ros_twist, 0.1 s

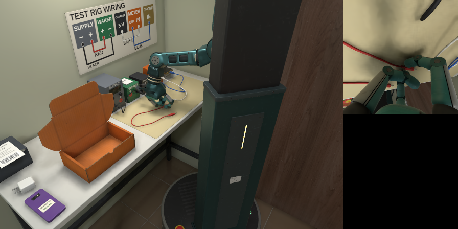R 227 193 -1, 12 -32 -94, 34 -88 34, 27, tips 0 29 106, 16 9 137, -15 9 136. Base. Camera -744 390 641, 80 -20 -57, -24 -97 -1

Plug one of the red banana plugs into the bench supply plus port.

twist: {linear: {x: 0.000, y: 0.000, z: 0.000}, angular: {x: 0.00, y: 0.00, z: 0.00}}
gripper: {position: 0.016}
thumb: {thumb_x: 0.000, thumb_y: -0.013, thumb_z: -0.020}
index: {index_x: 0.000, index_y: 0.000, index_z: 0.000}
middle: {middle_x: 0.000, middle_y: 0.000, middle_z: 0.000}
cmd_vel: {linear: {x: 0.000, y: 0.000}, angular: {z: 0.00}}
